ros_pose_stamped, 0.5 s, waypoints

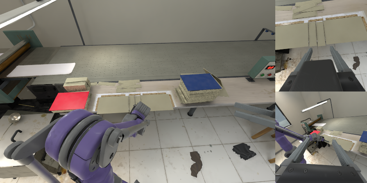R 420 -55 465, -9 97 -23, 91 -1 -41, 80. L 384 358 111, 42 41 -81, 69 -72 -1, 63. Camera 18 53 803, 51 45 -73, 66 -75 0
right_pose: {position: {x: 0.4199, y: -0.0551, z: 0.4654}, orientation: {x: -0.641, y: -0.452, z: -0.311, w: 0.537}}
right_gripper: {position: 0.0800}
left_pose: {position: {x: 0.3838, y: 0.3580, z: 0.1115}, orientation: {x: -0.882, y: -0.355, z: -0.286, w: 0.119}}
left_gripper: {position: 0.0626}

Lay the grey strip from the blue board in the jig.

finished: true
